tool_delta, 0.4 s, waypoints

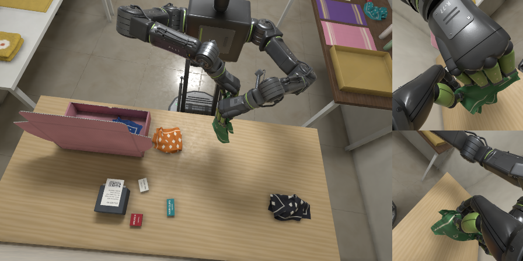R 189 718 496, -2 99 -13, 100 1 -9, 0, tips 17 49 122, 20 66 125, 4 57 127, -12 56 121, -27 58 109. L 180 720 395, 0 99 -12, 100 -1 -8, 0, tips 14 -33 124, 18 -48 125, 3 -48 126, -13 -47 122, -28 -49 109. Base. Camera 1082, 9 90 42, 100 -10 0

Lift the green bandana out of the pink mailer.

R501500500500500500500t500511495i500494498m501491496r500500500l500500500 L500500500500500500499t503480493i501511495m502506497r500500500l501499500 B499584501
